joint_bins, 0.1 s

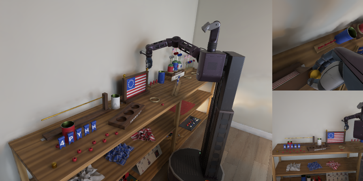R joints 118 41 -138 69 109 -76 113, 565 -324 269, 5 42 -91, -8 -90 -42, 20, tips 14 23 104, 19 55 105, 3 57 105, -11 50 102, -23 52 92. Torso joints 771. Base. Camera 391 1397 701, 15 -92 -37, -98 -17 3

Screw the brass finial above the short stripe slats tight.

128 124 124 124 138 123 165 18 128 127 128 128 128 128 128 128 128 128 128 128 128 128 128 128 128 128 128
